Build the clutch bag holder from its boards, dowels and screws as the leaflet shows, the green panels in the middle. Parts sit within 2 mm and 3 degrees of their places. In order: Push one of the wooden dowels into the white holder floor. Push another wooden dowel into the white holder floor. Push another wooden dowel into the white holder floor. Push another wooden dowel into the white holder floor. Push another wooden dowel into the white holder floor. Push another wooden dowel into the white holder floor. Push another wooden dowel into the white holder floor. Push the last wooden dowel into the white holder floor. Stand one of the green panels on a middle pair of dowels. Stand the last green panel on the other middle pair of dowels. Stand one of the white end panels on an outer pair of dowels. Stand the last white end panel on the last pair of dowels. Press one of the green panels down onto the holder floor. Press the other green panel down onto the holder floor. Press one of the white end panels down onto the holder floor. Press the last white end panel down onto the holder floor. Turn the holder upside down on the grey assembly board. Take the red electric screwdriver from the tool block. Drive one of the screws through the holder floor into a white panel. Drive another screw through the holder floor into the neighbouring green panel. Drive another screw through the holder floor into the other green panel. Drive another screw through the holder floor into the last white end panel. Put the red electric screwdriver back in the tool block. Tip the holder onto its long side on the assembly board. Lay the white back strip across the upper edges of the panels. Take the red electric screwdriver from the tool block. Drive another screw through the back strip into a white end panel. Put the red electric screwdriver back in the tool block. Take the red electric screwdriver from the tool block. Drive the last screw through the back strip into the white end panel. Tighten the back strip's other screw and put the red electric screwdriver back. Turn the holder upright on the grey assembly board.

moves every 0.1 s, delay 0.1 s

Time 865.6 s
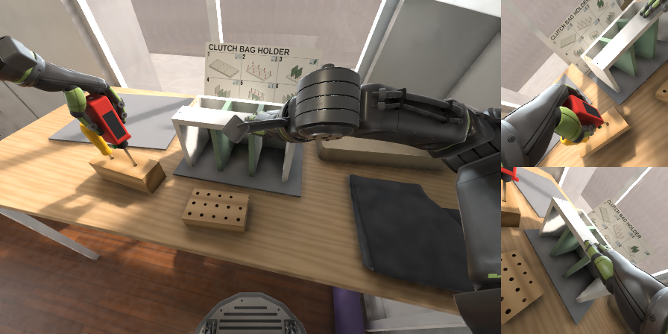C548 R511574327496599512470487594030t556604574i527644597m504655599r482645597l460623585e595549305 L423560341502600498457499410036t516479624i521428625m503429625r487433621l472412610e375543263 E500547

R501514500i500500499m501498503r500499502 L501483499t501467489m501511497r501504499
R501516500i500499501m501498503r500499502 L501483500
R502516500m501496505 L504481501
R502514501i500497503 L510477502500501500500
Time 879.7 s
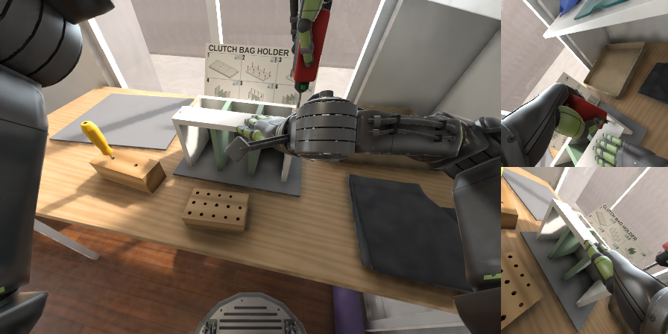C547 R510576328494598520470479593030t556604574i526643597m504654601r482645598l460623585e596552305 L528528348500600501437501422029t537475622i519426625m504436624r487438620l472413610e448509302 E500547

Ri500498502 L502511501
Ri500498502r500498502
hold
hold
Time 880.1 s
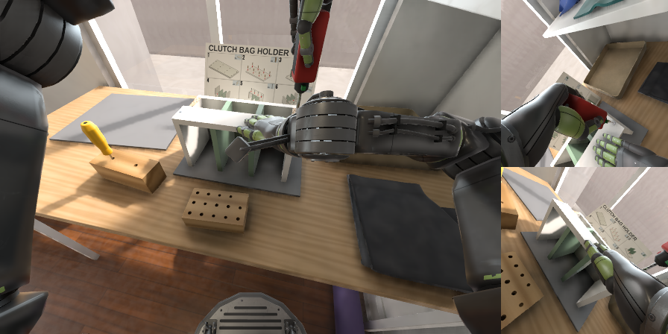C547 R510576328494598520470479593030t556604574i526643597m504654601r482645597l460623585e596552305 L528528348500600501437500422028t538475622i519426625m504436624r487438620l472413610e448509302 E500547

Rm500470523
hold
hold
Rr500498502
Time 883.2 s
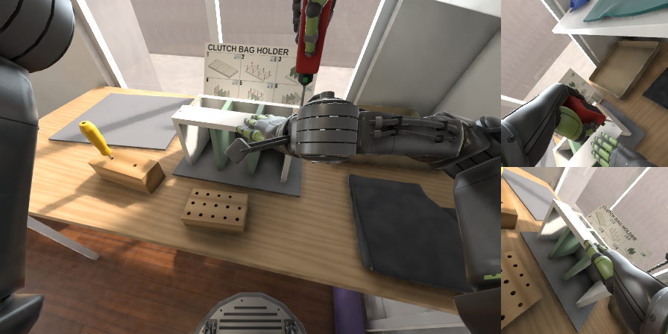C548 R510576328493598521470478593030t556604574i527644597m505654601r483645597l460623585e595552305 L528519345499600501448500415035t522478624i520426626m503430626r487435621l473415610e452503297 E500547

Rm500471523 L462477510500502499500
Ri499499501r499498502 L453483513500502500500t501468489i500521495m501510497r501505499e471499498
L449488514500502500500e467501498
L449492512500502500500e467504498
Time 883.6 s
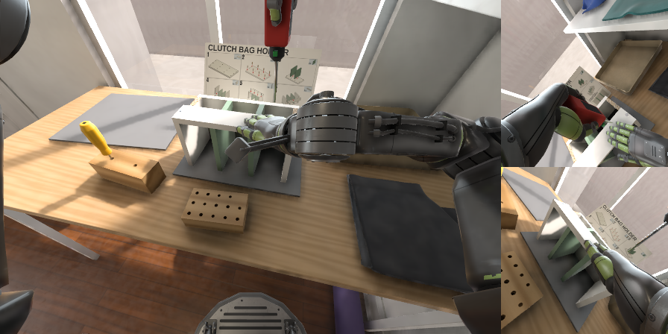C548 R510576328493598521470478593030t556604574i527644596m504654601r482645597l460623585e596552305 L512512349500600501446501416035t524478624i520426626m504430625r487436621l473415610e444503296 E500547

Ri500498502 L449495513501501501500t500468489r500501499e468506498
L449498513501501501500e469508498
L449500513t501468489e469510497
L449503513500502500500r500503499e471510497
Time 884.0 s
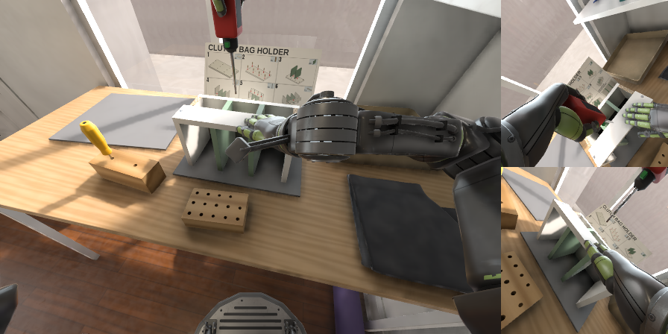C548 R510576328493598521470478593030t556604574i527644597m504654601r482645597l460623585e596552305 L487511355499600502444502417034t526478624i520426626m504431625r487437621l473415610e426506296 E500547

Re498501501 L450505513500502501500
L450508513500501501500
Ri500498502 L452511513501501501500
Rr500498503 L456515512t500468489r500501500
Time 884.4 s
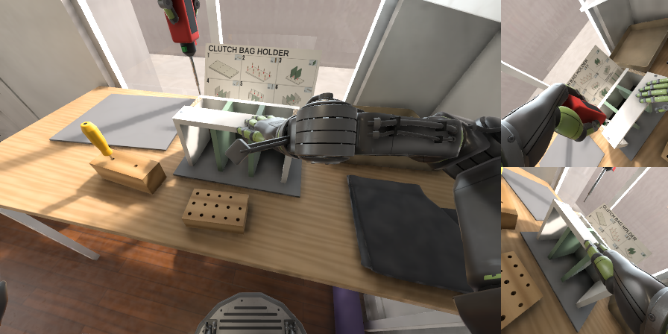C548 R510577328494598521470478593030t556604574i527644597m504654601r482645597l460623585e596552305 L465516361499600503442502419034t527477624i520426626m504431625r487438620l473415610e414512294 E500547

L468516508501501500500
L480514505500502500500
Rr500499502 L491507502t499469489i500522494m500508497r500499500
Rr501499501
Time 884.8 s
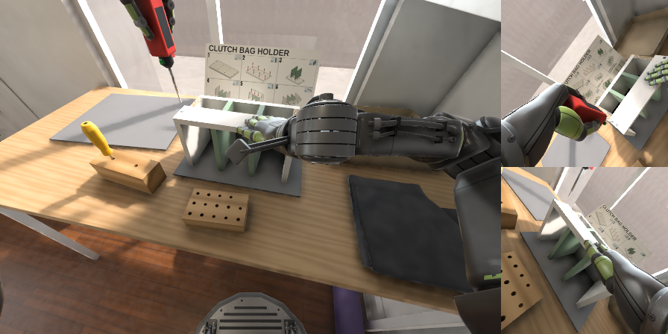C548 R511577328494598521470478593030t556604574i526643597m504654601r482645598l460623585e596552305 L455522364499600504440502420033t529477624i520426626m504431625r487438620l473415610e408518293 E500547

L502499500
Rr501498502 Lt499469489i500522494r500501500
Rm501471523r500499501
hold
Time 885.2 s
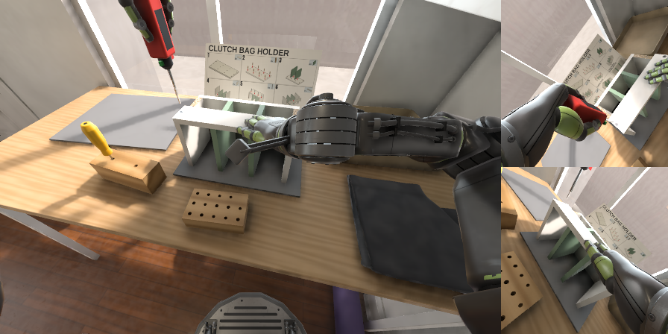C548 R510577328494598521470478593030t556604574i527643597m504654601r482644598l460623585e596552305 L455522364499600504440502420033t530477624i519426626m504432625r487438620l473414610e407518293 E500547

Ri500498503 L502498501r500499500
Rr501500500
Rr500500499
Ri500499501 L501499500r500501500
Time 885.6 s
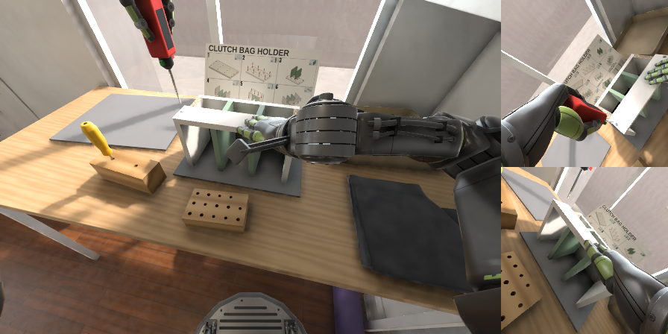C548 R510577328494598521470478593030t556604574i527643597m504654601r482645598l460623585e596552305 L456522364499600504440502420033t531477624i519426626m504432625r488438621l473414610e408517294 E500547

Ri500498502
Ri501499501r500500499
Rm502471523r500500499 L502501499500500501500
Rr500500498 L504504496500500504500r500499500
Ri500498502r500500498 L504506496500500504500
Rr500501497 L502506498
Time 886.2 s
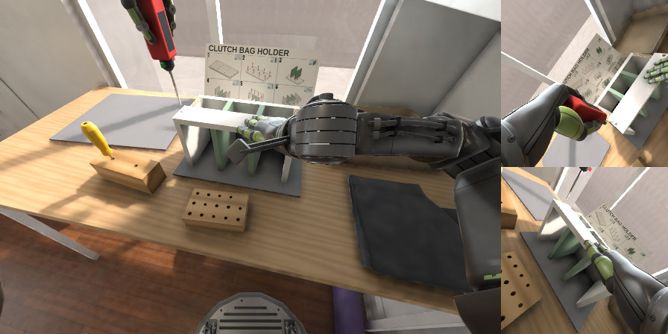C548 R511577328494598521470478593030t556604574i527644597m504654601r482645598l460623585e596552305 L457523363495600504440500420033t531477624i519426626m504432625r488438621l473414610e407518293 E500547

Rr500502496 L500504500
Rr499502495 L500501501r500501500
Rr499502495
Rm501470523r499504493
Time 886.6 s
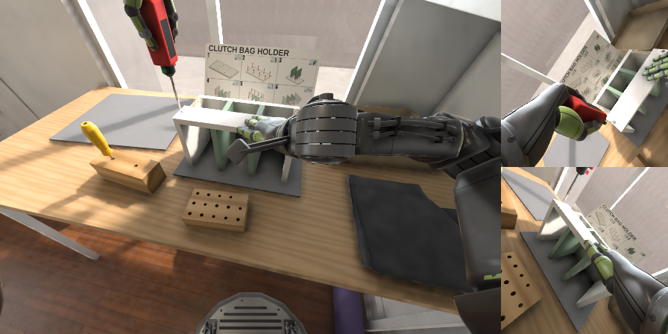C548 R511577328494598521470478593030t556604574i527643597m505654601r482646597l460623585e596552305 L456525363495600504440500420033t531477624i519426626m504432625r488438621l472414610e406518293 E500547

Rr499503493
Rr499505491 L501500500
Rr500499500 L500502500t497469489r500499500
Rr501498504 L499504501
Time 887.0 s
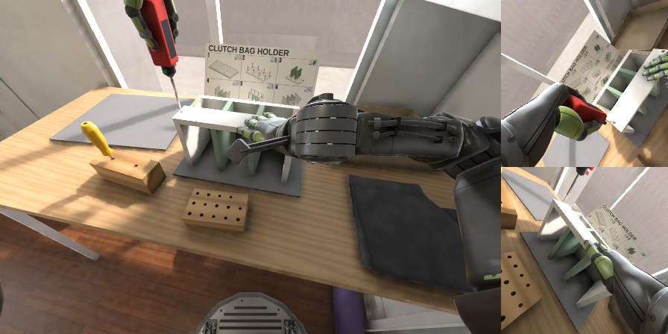C548 R510577328493598521470478593030t556604574i527643597m504654601r481649590l460623585e596552305 L456526363495600504440500420033t531477624i519426626m504432625r488438621l472413610e406519293 E500547

Rr501495507 L500504502
L501503502r500501500
L500503501
Rr500501500 L500503500
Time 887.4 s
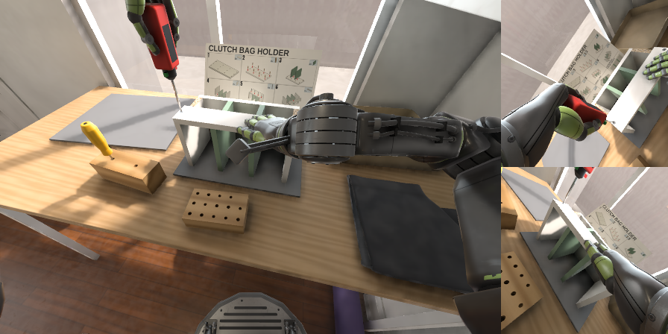C548 R510577328493598521470478593030t556604574i527643597m504654601r482645597l460623585e596552305 L456527363495600504440500420033t531477623i519426626m504432625r488438621l472413610e405520294 E500547

Lr500499500
Rr500499501
hold
Lr500501500
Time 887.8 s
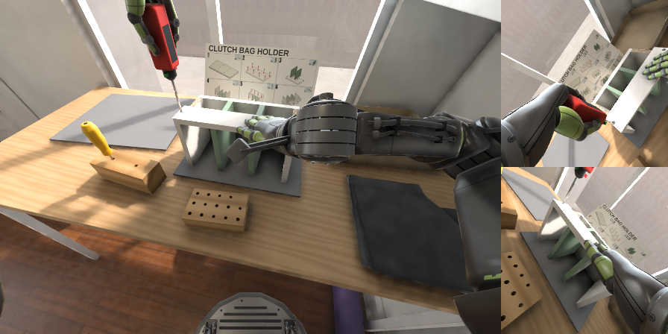C548 R510577328493598521470478593030t556604574i527643597m504654601r482646597l460623585e596552305 L456527363495600504440500420032t531477623i519426626m504432625r488438621l472413610e405520294 E500547

hold
Rr500499501
hold
Ri499498502r500499502 Lr500499501
